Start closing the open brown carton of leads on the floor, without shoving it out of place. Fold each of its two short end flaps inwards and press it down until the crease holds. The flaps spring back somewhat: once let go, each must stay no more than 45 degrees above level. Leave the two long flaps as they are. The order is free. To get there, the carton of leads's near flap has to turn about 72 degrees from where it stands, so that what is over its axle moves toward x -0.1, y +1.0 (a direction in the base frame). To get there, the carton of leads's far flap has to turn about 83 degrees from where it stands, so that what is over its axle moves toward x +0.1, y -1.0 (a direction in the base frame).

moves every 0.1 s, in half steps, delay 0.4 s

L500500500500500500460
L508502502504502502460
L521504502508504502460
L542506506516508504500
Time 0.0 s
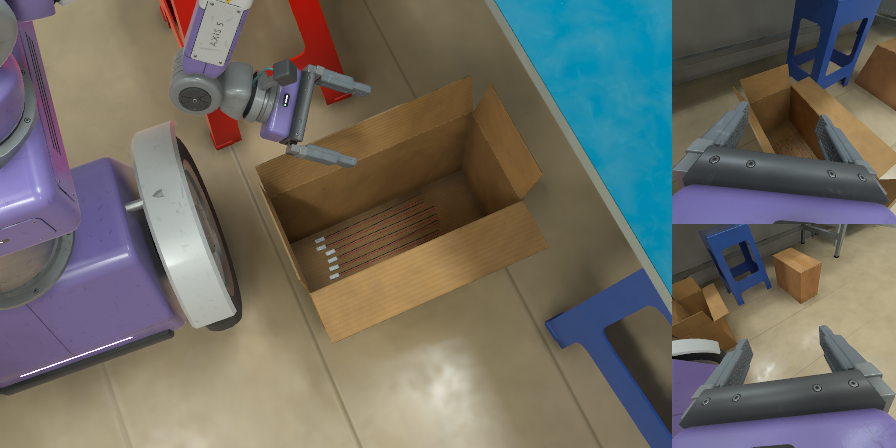C571 R381734238586550491491496400094e304635235 L491760370589545489479517404094e464665392

L562508507523510508500
L575510512529512509460
L579514512531514509460
L581514513531514509460
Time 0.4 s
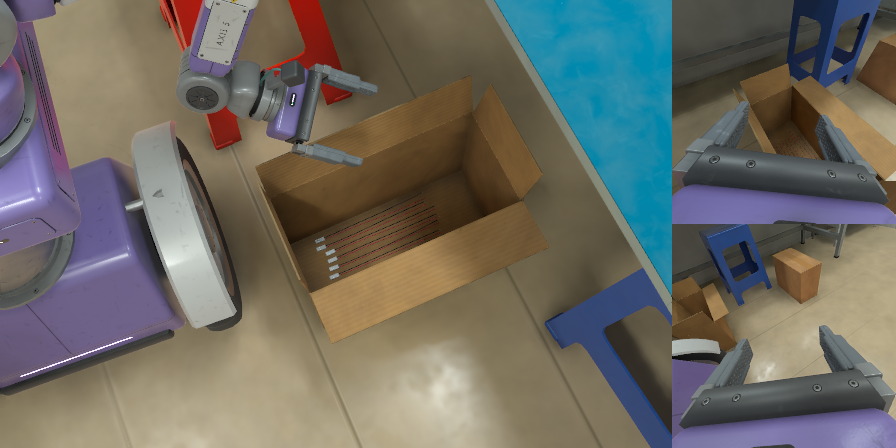C571 R381734238586550491491496400094e304635235 L494761371588547489477521405087e465664391

L582514511531514509464
L579516512533514510500
L578516514533514510500
L578516514531514509500
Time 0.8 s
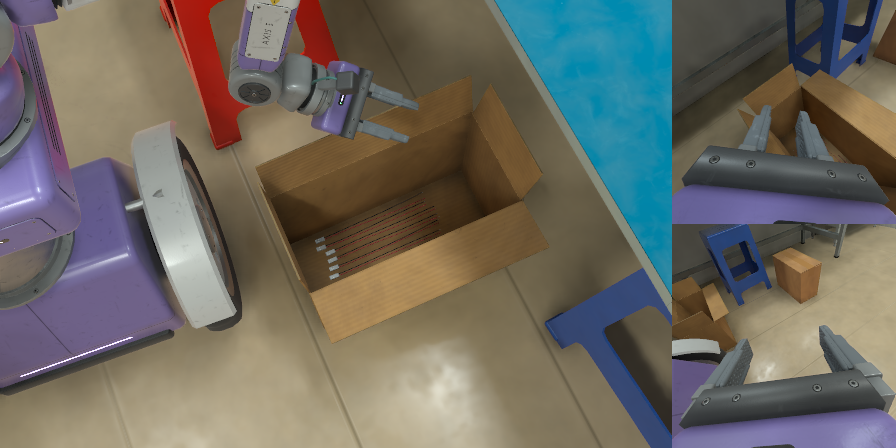C571 R381734238586550491491496400094e304635235 L510764373584554491466539414029e473659384

L579516512531514509500
L579518512531516509500
L581516513531516509500
L574514514529512509500
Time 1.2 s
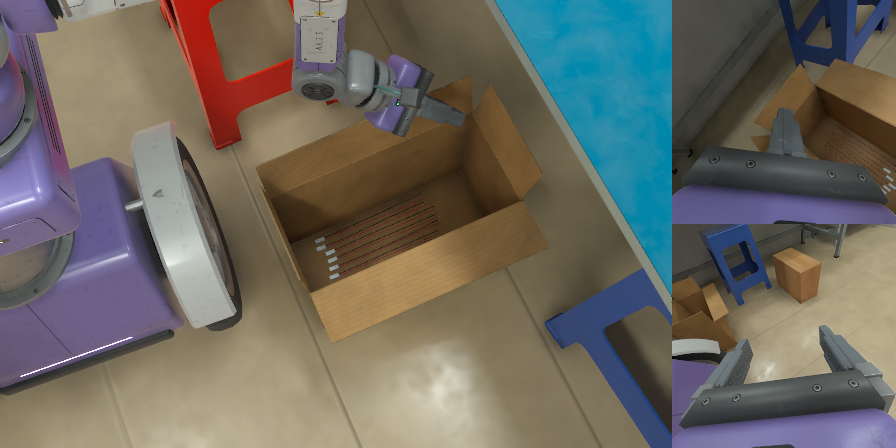C571 R381734238586550491491496400094e304635235 L528767376579561496454555430000e478656374

L566514512528510508500
L552512509521510507500
L533508506514506503500
L516504504508502502500
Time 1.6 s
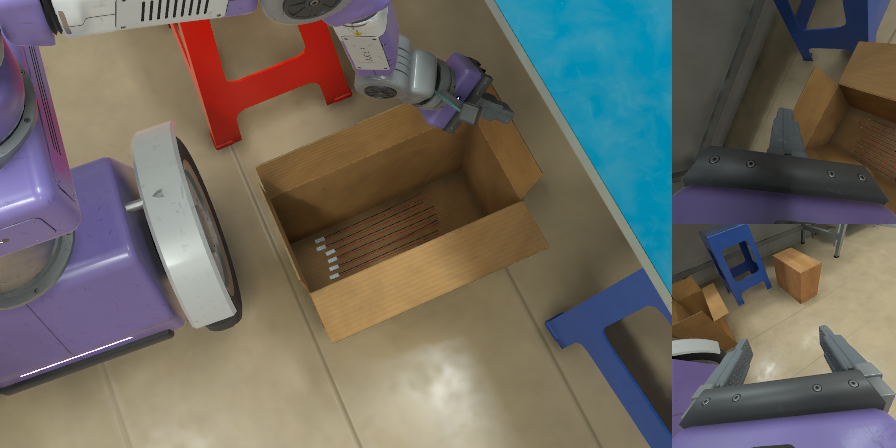C571 R381734238586550491491496400094e304635235 L545771379575567502443565450000e481660366

L506502501
hold
hold
L507512504
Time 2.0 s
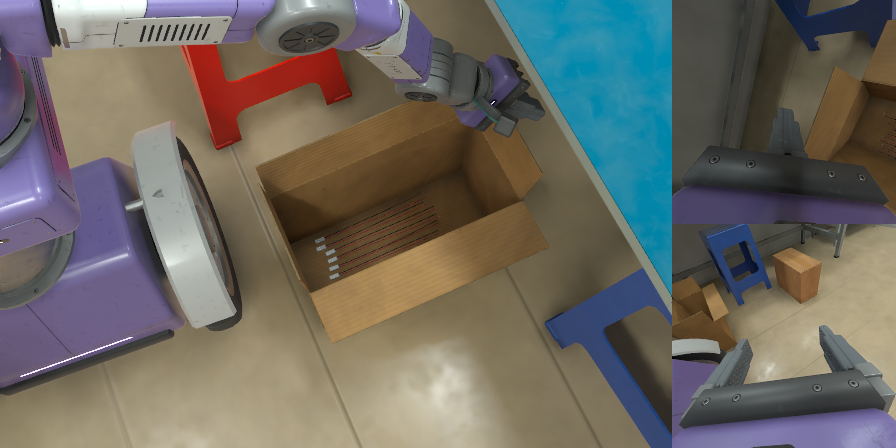C571 R381734238586550491491496400094e304635235 L555773381572569507438569463000e480666361

L514524507
L512538506
L510542503498502499500
L499538502
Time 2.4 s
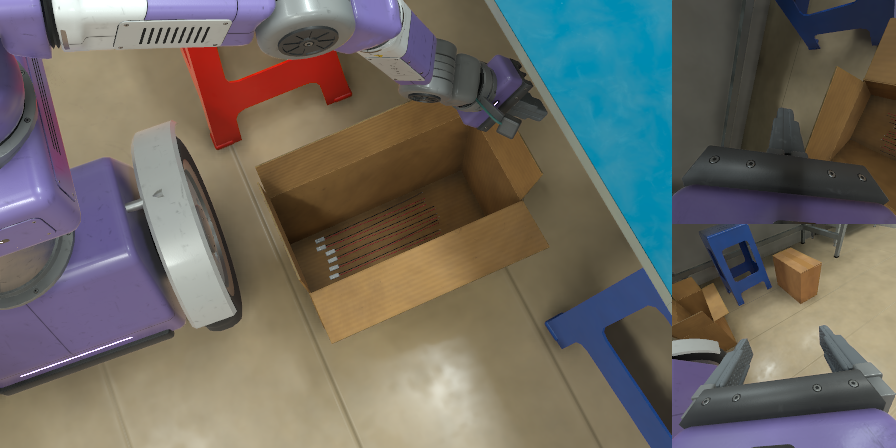C571 R381734238586550491491496400094e304635235 L556773381572569508438569463000e480667360

L480520494
L467504485
L461496484e531450496
L455502483502498501500e524462497
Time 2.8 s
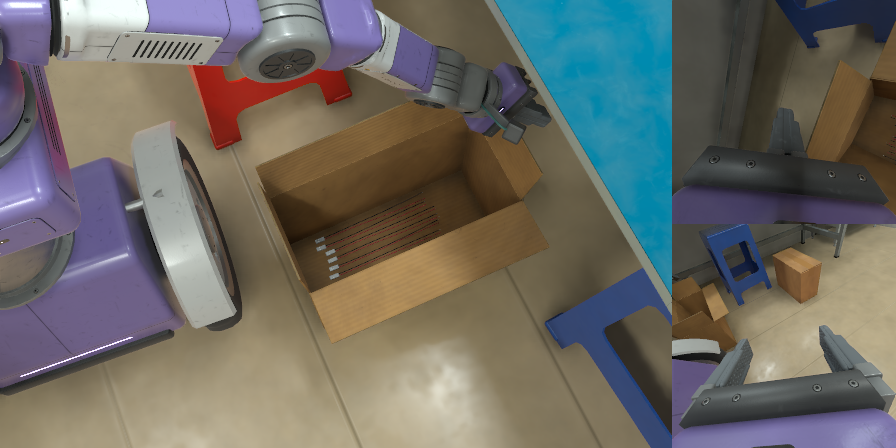C571 R381734238586550491491496400094e304635235 L558781382572569507437569463000e473680362

L446514478e510478516
L440524476e488494550
L441532474e472514558
L448538475e471530534
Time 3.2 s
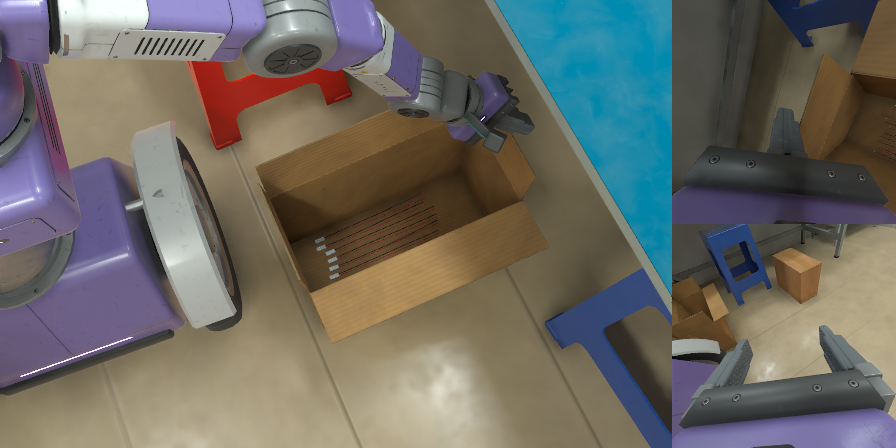C571 R381734238586550491491496400094e304635235 L551782379572569507438569463000e475677361

L457544480e474540507
L469542486
L483534493
L491524495
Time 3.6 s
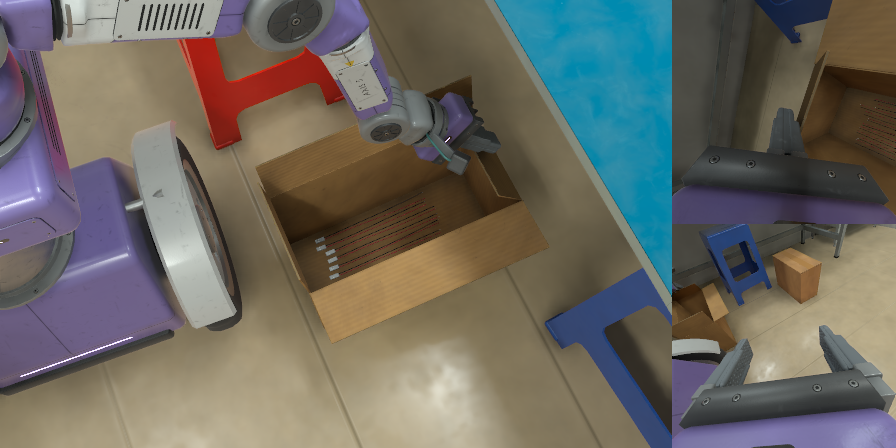C571 R381734238586550491491496400094e304635235 L539788374572569508438569463000e473675369

L496512498
hold
hold
L498486499497502505500
